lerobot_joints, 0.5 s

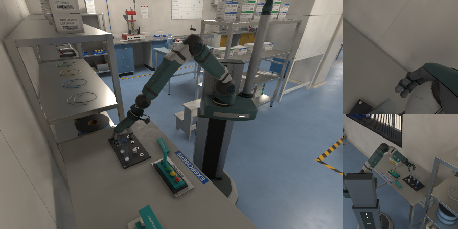R joints 59 39 100 2 0, 399 -526 991, 2 -4 -100, 52 -85 4, 43, tips 15 18 125, 23 76 126, 7 76 126. Torso joints 709. Base. Camera 1084 -212 1587, -85 -9 -52, -11 99 1
{"j1.pos": 58.6, "j2.pos": 38.6, "j3.pos": 100.0, "j4.pos": 1.9, "j5.pos": 0.0, "grip.pos": 45, "thumb_x.pos": 14.9, "thumb_y.pos": 17.8, "thumb_z.pos": 124.7, "index_x.pos": 23.4, "index_y.pos": 75.5, "index_z.pos": 125.8, "middle_x.pos": 6.7, "middle_y.pos": 76.0, "middle_z.pos": 125.8, "t1.pos": 708.9, "forward.pos": 0.0, "left.pos": 0.0, "turn_left.pos": 0.0}

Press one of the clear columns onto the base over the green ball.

{"j1.pos": 58.4, "j2.pos": 44.5, "j3.pos": 99.5, "j4.pos": -3.7, "j5.pos": 0.1, "grip.pos": 45, "thumb_x.pos": 15.1, "thumb_y.pos": 18.2, "thumb_z.pos": 124.7, "index_x.pos": 23.4, "index_y.pos": 75.6, "index_z.pos": 125.8, "middle_x.pos": 6.6, "middle_y.pos": 76.1, "middle_z.pos": 125.8, "t1.pos": 708.9, "forward.pos": 0.3, "left.pos": 0.0, "turn_left.pos": 0.0}
